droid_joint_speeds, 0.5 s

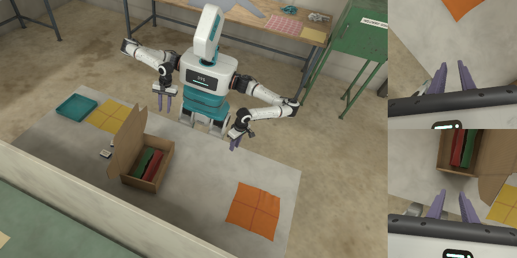R joints 128 35 -99 111 -64 88 64, 398 -113 288, 13 2 -99, 17 -99 0, 36. L joints 108 70 -96 116 -79 98 112, 388 323 188, 0 0 -100, 91 -42 0, 30. Torso joints 362. Base. Camera 1305 394 1327, -62 -22 -75, -41 91 7

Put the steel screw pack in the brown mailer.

[0.01, -0.01, 0.00, -0.02, 0.01, 0.01, -0.01, 0.72, 0.02, -0.01, 0.00, -0.02, 0.01, 0.01, -0.01, 0.77, 0.065, 0.000, 0.000, 0.000]
